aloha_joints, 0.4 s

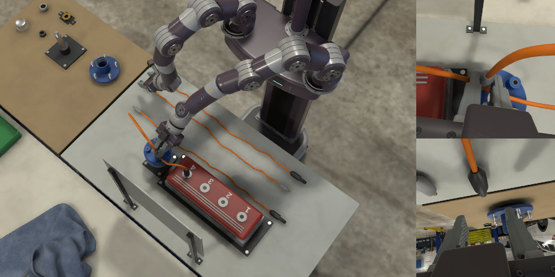R joints 20 64 38 83 -114 50 6, 349 -459 72, 1 -74 -67, 100 1 0, 52. L joints -39 56 52 25 -69 21 91, 594 -151 175, 67 -11 -73, -16 -99 1, 16. Torso joints 888. Base. Camera 989 453 1852, -31 -27 -91, -63 77 -1
[-0.686, 0.975, 0.912, 0.434, -1.204, 0.370, 1.588, 0.17, 0.347, 1.110, 0.669, 1.440, -1.992, 0.867, 0.104, 0.56, 0.888, 0.000, 0.000, 0.000]

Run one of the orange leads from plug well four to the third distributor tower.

[-0.685, 1.004, 0.897, 0.420, -1.203, 0.368, 1.587, 0.00, 0.346, 1.113, 0.666, 1.437, -1.987, 0.865, 0.098, 0.56, 0.888, 0.000, 0.000, 0.000]
